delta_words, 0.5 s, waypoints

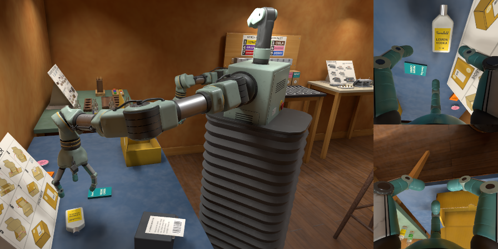R -36 524 1449, -12 99 8, -42 2 -91, 44, tips 0 -30 133, 26 15 132, -26 15 133. L -352 533 783, 1 100 1, -57 2 -82, 91, tips 0 54 147, 46 -27 146, -47 -27 147. Base. Camera 660, 2 35 94, 100 -5 0

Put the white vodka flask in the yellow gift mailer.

R right 1 tipaway 0 open 1t500499500i500500500m500500500 L left 12 down 46 near 12 tipleft 1 close 1t500500500i500500500m500500500 B500501499
